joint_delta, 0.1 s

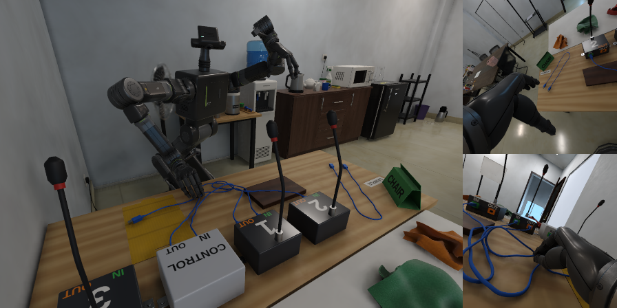R joints -45 106 -10 116 140 71 -15, 435 -498 788, 68 -10 -73, 62 -45 64, 0, tips 15 41 125, 22 49 125, 4 52 125, -12 49 121, -28 51 110. L joints 116 7 -62 81 67 -111 65, 504 -25 1174, 0 0 -100, -100 0 0, 96, tips 15 12 123, 21 -106 124, 4 -106 125, -13 -107 122, -28 -104 102. Torso joints 216. Base. Camera 950 -1025 1269, -53 74 -40, 81 58 0

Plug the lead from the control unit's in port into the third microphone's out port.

R501499499501499501500513t500491499i500514500m501510499r500509500l499512501 B500500500
